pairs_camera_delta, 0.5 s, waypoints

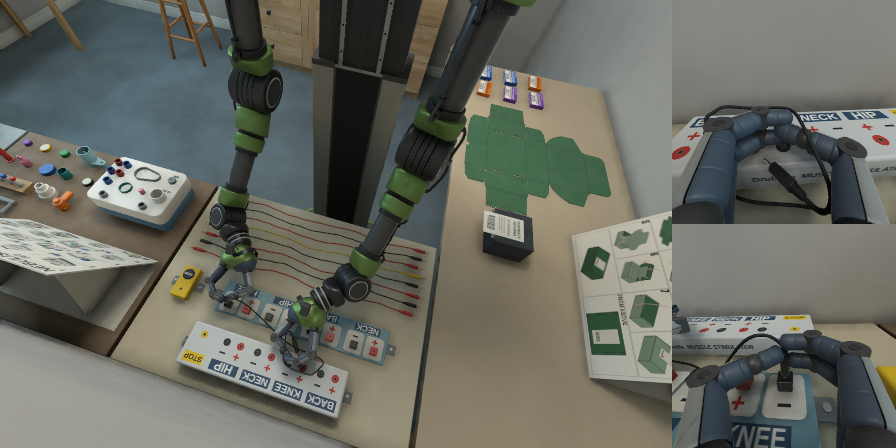R -273 190 745, -21 86 -46, -97 -22 3, 0, tips 0 -9 126, 12 4 129, -12 10 130. L -108 306 674, -37 83 -41, -93 -30 22, 0, tips 0 -1 126, 12 0 130, -12 -2 130. Base. Camera 810, 6 -52 -85

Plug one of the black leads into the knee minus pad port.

R: position x=+0 y=+2 z=+8 rotation rx=+0.4 ry=+0.1 rz=+0.1 thumb thumb_x=+0 thumb_y=+17 thumb_z=-13 index index_x=+0 index_y=-15 index_z=-10 middle middle_x=+0 middle_y=-16 middle_z=-11 | L: position x=+0 y=+1 z=+0 rotation rx=+0.1 ry=+0.0 rz=-0.1 thumb thumb_x=+0 thumb_y=-6 thumb_z=-4 index index_x=+0 index_y=+6 index_z=-4 middle middle_x=+0 middle_y=+7 middle_z=-5 | base forward=+0 left=+0 turn_left=+0.0
